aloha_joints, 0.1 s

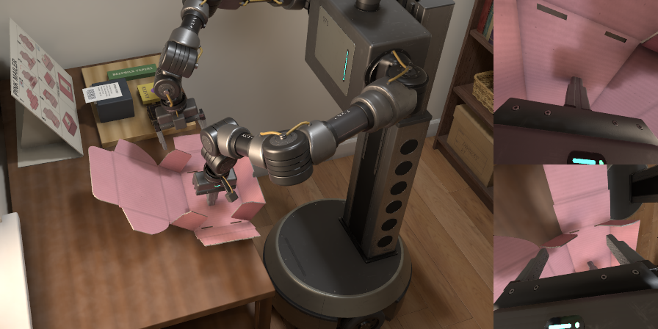R joints 104 -4 -117 67 -72 33 76, 557 -29 906, -16 2 -99, -98 10 17, 110. L joints 89 23 -110 97 -58 -3 71, 530 124 796, 7 -19 -98, 100 -2 7, 0. Torso joints 684. Base. Camera 871 1309 2096, -26 -68 -69, -94 34 2
[1.561, 0.406, -1.919, 1.696, -1.014, -0.060, 1.246, 0.00, 1.808, -0.068, -2.041, 1.161, -1.250, 0.572, 1.331, 1.00, 0.684, 0.000, 0.000, 0.000]

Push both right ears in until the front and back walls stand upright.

[1.541, 0.402, -1.927, 1.674, -0.999, -0.061, 1.227, 0.00, 1.807, -0.074, -2.048, 1.148, -1.249, 0.577, 1.320, 1.00, 0.684, 0.000, 0.000, 0.000]
